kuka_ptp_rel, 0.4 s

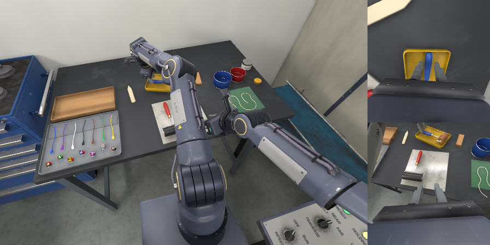R joints -48 72 45 74 -39 31 -15, 159 435 160, -24 66 -71, 94 34 0, 30. L joints 87 53 -45 37 55 70 46, -17 863 44, 12 23 -96, 30 92 26, 29. Torso joints 526. Camera -13 77 671, 13 58 -81, 98 -22 0

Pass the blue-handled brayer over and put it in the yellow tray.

R: PTP_REL {A1 -0.03, A2 0.04, A3 -0.01, A4 -0.05, A5 0.00, A6 0.02, A7 -0.01}
L: PTP_REL {A1 -6.49, A2 -10.63, A3 -4.39, A4 14.10, A5 -1.73, A6 0.61, A7 -4.95}
